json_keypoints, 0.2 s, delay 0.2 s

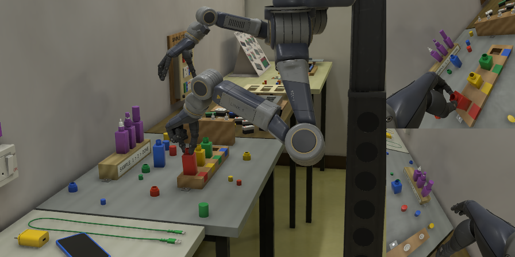R 541 -220 244, 0 0 -100, 88 48 0, 96, tips 15 -12 123, 21 106 124, 4 106 125, -13 107 122, -28 104 102. L 374 207 108, -3 -6 -100, -90 44 0, 5, tips 15 -33 124, 16 -60 125, 7 -45 63, -10 -43 56, -22 -42 50. Base. Camera -116 1641 576, 30 -92 -26, -95 -30 -4
{"right": {"points": [541.1, -220.7, 363.8, 490.5, -248.1, 243.5, 592.4, -192.7, 244.0], "thumb": [15.0, -12.0, 123.1], "index": [21.1, 105.6, 124.2], "middle": [4.0, 106.3, 125.3], "ring": [-12.5, 106.7, 121.6], "little": [-28.1, 104.4, 102.2]}, "left": {"points": [377.8, 213.8, 228.1, 362.9, 212.2, 108.4, 385.1, 201.2, 108.3], "thumb": [14.8, -32.9, 123.8], "index": [15.5, -60.1, 125.3], "middle": [6.9, -45.4, 62.8], "ring": [-10.0, -42.6, 55.8], "little": [-21.9, -41.8, 50.4]}, "base": [0.0, 0.0, 0.000]}

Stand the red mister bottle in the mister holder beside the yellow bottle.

{"right": {"points": [540.8, -219.4, 364.3, 490.3, -246.8, 244.0, 592.2, -191.4, 244.5]}, "left": {"points": [369.0, 208.3, 214.8, 360.5, 208.6, 94.6, 378.4, 199.7, 95.0], "thumb": [15.9, -45.5, 120.1], "index": [17.6, -47.1, 121.1], "middle": [6.8, -45.4, 62.7], "ring": [-10.4, -42.2, 56.4], "little": [-21.5, -41.8, 50.3]}, "base": [-0.2, -0.1, 0.000]}
